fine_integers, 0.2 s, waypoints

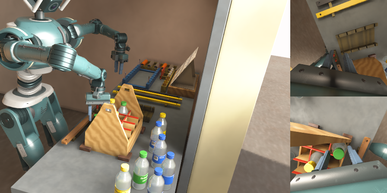R 384 -106 919, 9 -15 -98, -87 -49 0, 56. L 322 360 1006, 0 0 -100, 86 -51 0, 32. Base. Camera 801 -1150 1539, -17 90 -40, 96 24 12
38387,-10560,91873,26265,-15346,2325,5584,32231,35954,100557,-27223,-15600,8,3201,0,0,0

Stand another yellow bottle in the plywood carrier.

38387,-10564,92574,26280,-15365,2296,5584,32229,35953,100557,-27224,-15601,8,3201,-10,-6,0
